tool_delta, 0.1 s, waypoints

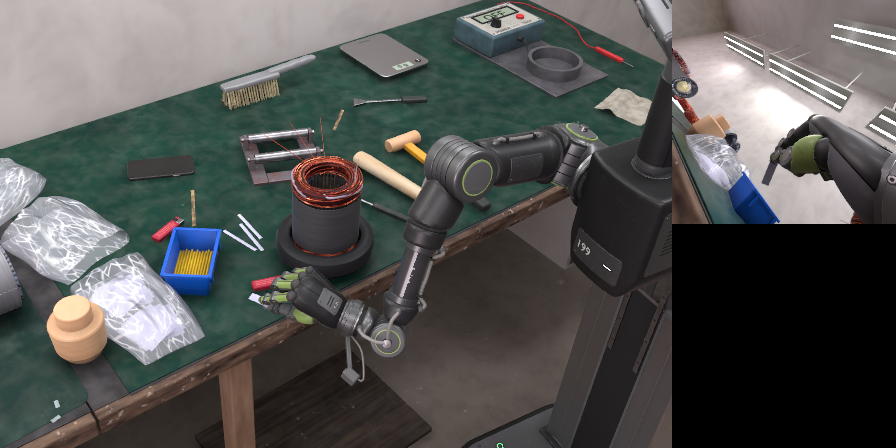R -80 988 1004, -82 41 41, -45 -89 -3, 0, tips 25 46 112, 25 61 112, 6 50 71, -12 46 64, -26 44 58. Camera 1877, 2 63 78, 100 -3 0

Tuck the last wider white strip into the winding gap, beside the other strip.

R476526471531519498500t501508497i499494498m500500499r500500499l500500500
